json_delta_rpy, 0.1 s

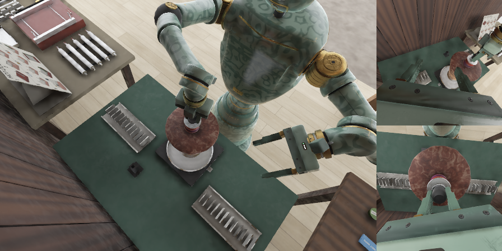R 510 -1 391, -1 0 -100, -29 96 1, 31. L 520 252 497, 61 -54 -57, -65 -76 1, 80. Base. Camera 777 195 1018, -33 -27 -90, -67 74 3

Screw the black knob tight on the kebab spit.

{"right": {"rotation": {"roll": 0.1, "pitch": 0.0, "yaw": -4.8}, "grip": 0.21}}
